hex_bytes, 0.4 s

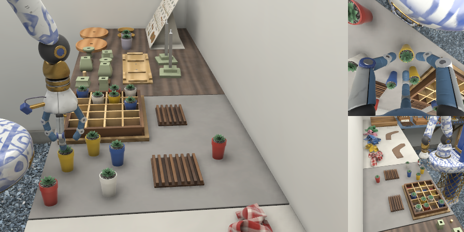R -284 541 955, 0 100 0, -15 0 99, 50, tips 0 -33 147, 29 16 146, -29 16 147. Base. Camera 639, 1 44 90, 100 -2 0

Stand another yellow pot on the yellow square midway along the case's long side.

7FB801818800800800A65800800800800800800800800800800800800
